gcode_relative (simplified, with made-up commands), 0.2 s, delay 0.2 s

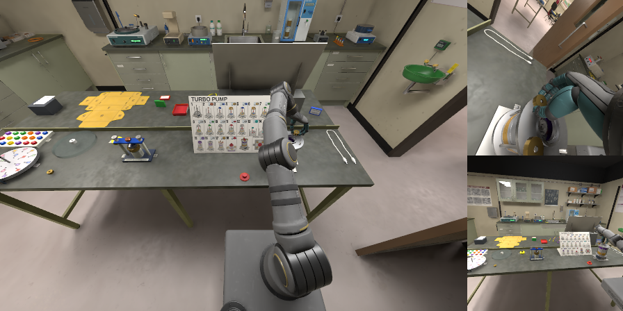R 574 -137 197, -2 -5 -100, -33 -94 5, 21, tips 13 22 104, 20 56 105, 5 55 105. Base. Head 0 50. Camera 17 159 687, 64 0 -77, 0 -100 0

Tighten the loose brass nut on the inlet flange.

G91 G1 X0.2 Y0.0 Z2.8 A0.0 B0.0 C7.0 S26.2
M100 (thumb) -0.2 -2.5 0.4
M100 (index) 0.2 1.8 0.1
M100 (middle) -0.2 2.3 0.1
